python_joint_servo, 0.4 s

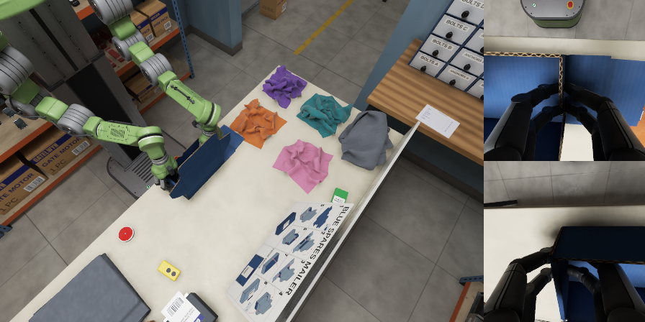R joints -20 -16 76 43 27 -116 -32, 532 -88 826, 21 -14 -97, 3 99 -14, 3, tips 19 -10 143, 18 9 142, -18 9 143, -18 -10 143. L joints -7 3 69 28 48 -127 -37, 553 124 826, -4 -5 -100, 0 100 -5, 0, tips 19 5 145, 18 -10 145, -18 -6 142, -18 8 144. Torso joints 661. Base. Camera 1012 -211 1806, -30 34 -89, 78 63 -2
right.servo_j([-0.349, -0.274, 1.329, 0.753, 0.473, -2.032, -0.557])
right.gripper.move(0.003)
right.move_thumb(0.019, -0.010, 0.143)
right.move_index(0.018, 0.009, 0.142)
right.move_middle(-0.018, 0.009, 0.143)
right.move_ring(-0.018, -0.010, 0.143)
left.servo_j([-0.126, 0.047, 1.208, 0.484, 0.842, -2.214, -0.654])
left.gripper.move(0.000)
left.move_thumb(0.019, 0.005, 0.145)
left.move_index(0.018, -0.010, 0.145)
left.move_middle(-0.018, -0.006, 0.142)
left.move_ring(-0.018, 0.008, 0.144)
torso.move(0.661)
base.move(0.000, 0.000, 0.000)

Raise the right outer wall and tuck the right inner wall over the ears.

right.servo_j([-0.350, -0.272, 1.320, 0.752, 0.465, -2.024, -0.560])
right.gripper.move(0.000)
right.move_thumb(0.019, 0.008, 0.133)
right.move_index(0.018, -0.014, 0.129)
right.move_middle(-0.018, -0.018, 0.127)
right.move_ring(-0.018, 0.019, 0.126)
left.servo_j([-0.125, 0.051, 1.221, 0.475, 0.851, -2.229, -0.645])
left.gripper.move(0.002)
left.move_thumb(0.019, 0.003, 0.144)
left.move_index(0.018, -0.015, 0.145)
left.move_middle(-0.018, -0.008, 0.142)
left.move_ring(-0.018, 0.011, 0.144)
